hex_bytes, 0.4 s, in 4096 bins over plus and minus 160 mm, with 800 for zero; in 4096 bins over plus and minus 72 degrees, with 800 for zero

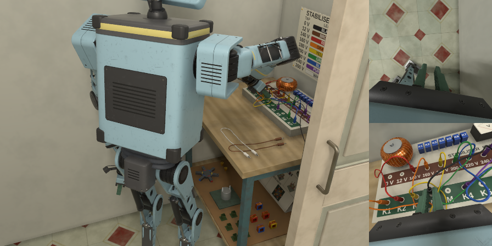R 404 786 1566, 66 72 22, 33 -1 -94, 10. L -354 1208 1341, -26 97 -4, -3 4 100, 20. Base. Camera 1682, -1 52 86, 100 2 0

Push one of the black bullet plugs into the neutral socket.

7C080083C800800800FF3800800800800800800D0A800800800
